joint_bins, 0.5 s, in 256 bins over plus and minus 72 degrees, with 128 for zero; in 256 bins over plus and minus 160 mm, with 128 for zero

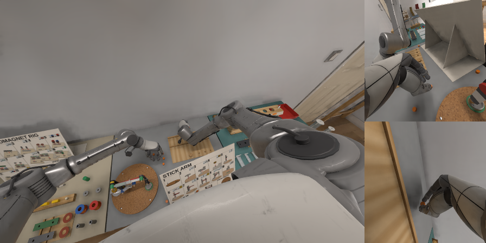R joints 47 36 -107 71 -1 -63 85, 634 -311 28, 13 -63 -77, 98 20 0, 2, tips 16 37 134, 17 64 136, 7 47 74, -11 44 65. L joints 47 31 -75 95 90 -55 -35, 445 3 121, -31 4 -95, 14 99 0, 11, tips 16 -37 134, 25 -64 135, 7 -64 135, -11 -65 131. Torso joints 944. Base. Head -24 52. Camera 125 -32 855, 56 -25 -79, -41 -91 0

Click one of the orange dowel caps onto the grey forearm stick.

127 141 135 134 127 158 139 1 128 129 127 128 127 127 128 128 128 128 128 128 128 128 128 128 128 128 128 28 128 128 128 128 128 128 128 128 128 128 128 128 128 128 128 128 128 128
